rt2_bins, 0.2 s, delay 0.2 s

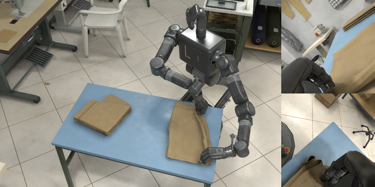R 285 229 31, 21 -23 -95, -63 71 -32, 0, tips 13 47 121, 22 58 126, 3 59 126, -13 57 121, -28 58 109. L 541 512 30, 34 -32 -88, -64 61 -47, 1, tips 14 -42 123, 22 -58 126, 4 -58 126, -13 -56 122, -28 -58 109. Base. Camera 1492 1056 1565, -47 -54 -70, -75 66 -1

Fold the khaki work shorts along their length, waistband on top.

0 128 129 129 131 130 126 200 128 129 127 128 132 128 128 131 127 128 130 128 128 130 128 128 128 128 128 128 128 196 128 129 128 128 123 128 128 123 128 128 125 128 129 125 128 128 128 128
